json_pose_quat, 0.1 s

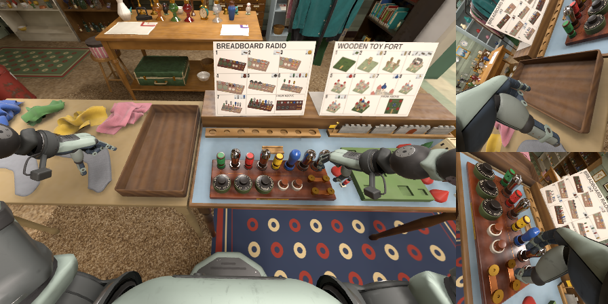R 398 -304 926, 0 -1 -100, 82 58 0, 37, tips 12 14 104, 20 64 105, 6 64 105, -9 33 55. L 402 387 975, 0 0 -100, -86 50 0, 61, tips 12 11 103, 13 -89 104, 5 -36 62, -9 -34 55. Base. Camera 126 9 1397, 59 1 -80, 2 -100 1
{"right": {"position": [0.398, -0.304, 0.926], "rotation": [0.004, 0.461, 0.888, -0.003], "gripper": 0.037, "thumb": [0.012, 0.014, 0.104], "index": [0.020, 0.064, 0.105], "middle": [0.006, 0.064, 0.105], "ring": [-0.009, 0.033, 0.055]}, "left": {"position": [0.402, 0.387, 0.975], "rotation": [0.000, -0.498, 0.867, -0.002], "gripper": 0.061, "thumb": [0.012, 0.011, 0.103], "index": [0.013, -0.089, 0.104], "middle": [0.005, -0.036, 0.062], "ring": [-0.009, -0.034, 0.055]}, "base": [0.000, 0.000, 0.000]}

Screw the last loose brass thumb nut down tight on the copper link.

{"right": {"position": [0.400, -0.299, 0.965], "rotation": [0.003, 0.410, 0.912, -0.001], "thumb": [0.012, 0.014, 0.105], "index": [0.020, 0.063, 0.105]}, "left": {"rotation": [0.001, -0.498, 0.867, -0.003], "index": [0.013, -0.090, 0.104]}, "base": [0.000, 0.000, -0.001]}
